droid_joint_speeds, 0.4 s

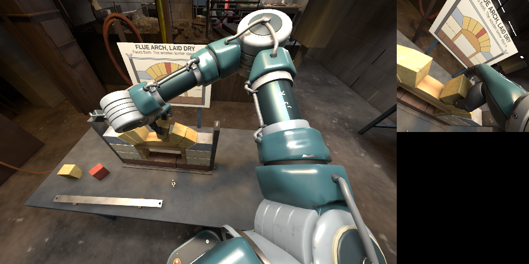R joints 116 28 -112 119 69 -102 116, 502 -92 321, 6 -23 -97, 84 -52 17, 51, tips 15 12 125, 24 77 125, 7 78 125, -10 43 56, -22 42 51. Torso joints 683. Base. Camera 123 -40 682, 58 -32 -75, -48 -88 0

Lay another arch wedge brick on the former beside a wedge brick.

[-0.06, 0.06, 0.00, 0.01, -0.01, 0.03, 0.08, 0.62, 0.004, 0.001, -0.002, 0.000, 0.000, 0.000, -0.002, 0.002, 0.003, 0.000, 0.000, 0.000, 0.000, 0.000, 0.000, 0.000, 0.000, 0.000, 0.000]
